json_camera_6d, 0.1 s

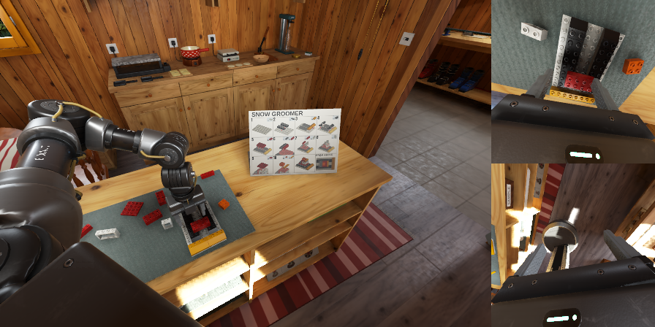R 462 141 307, 0 74 67, 88 31 -35, 110. L -189 186 704, 0 74 67, 86 -34 38, 73. Base. Head 28 42. Camera 690, 0 -74 -67
{"right": {"position": [0.462, 0.141, 0.307], "rotation": [0.469, -0.589, 0.658, 0.883, 0.314, -0.349], "gripper": 0.110}, "left": {"position": [-0.189, 0.186, 0.704], "rotation": [-0.511, -0.574, 0.640, 0.860, -0.344, 0.377], "gripper": 0.073}, "base": [0.000, 0.000, 0.000], "head": [0.488, 0.732]}

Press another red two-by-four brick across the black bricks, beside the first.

{"right": {"position": [0.461, 0.140, 0.307], "rotation": [0.469, -0.590, 0.657, 0.883, 0.313, -0.349], "gripper": 0.110}, "left": {"position": [-0.246, 0.178, 0.714], "rotation": [-0.562, -0.552, 0.616, 0.827, -0.378, 0.416], "gripper": 0.073}, "base": [0.000, 0.000, 0.000], "head": [0.486, 0.732]}
